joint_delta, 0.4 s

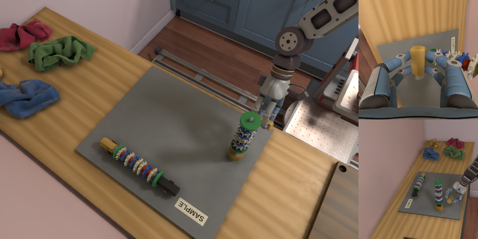R joints 57 18 127 56 37 -97, 633 -319 148, 51 12 -85, 85 -16 50, 24, tips 18 -20 146, 18 20 146, -18 20 146, -18 -20 146. Torso joints 418. Base. Camera 1076 -303 853, -37 -30 -88, -57 82 -4

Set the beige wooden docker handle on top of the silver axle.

R568502449562707550485t500511496i500482493m500483494r500516494 B500500500
